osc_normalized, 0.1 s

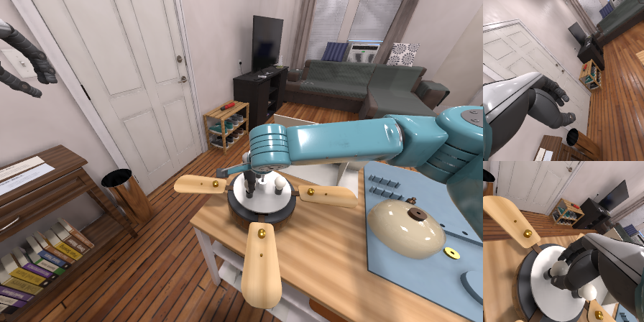R 505 -24 192, 0 0 -100, 100 7 0, 31, tips 14 23 125, 21 70 126, 3 68 125. L 507 389 466, 34 1 -94, -94 -5 -34, 26, tips 15 -26 124, 21 -68 125, 5 -68 125. Base. Head 0 39. Camera 173 0 545, 78 0 -63, 0 -100 0

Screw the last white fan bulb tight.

[0.005, 0.001, -0.003, -0.004, 0.001, 0.291, 0.23, 0.000, -0.008, 0.000, 0.000, 0.008, -0.001, 0.000, 0.020, 0.000, 0.000, 0.000, 0.000, 0.000, 0.000, 0.000, 0.45, 0.000, 0.000, 0.000, 0.000, 0.000, 0.000, 0.000, 0.000, 0.000, 0.000, 0.000, 0.000, 0.000, 0.000]
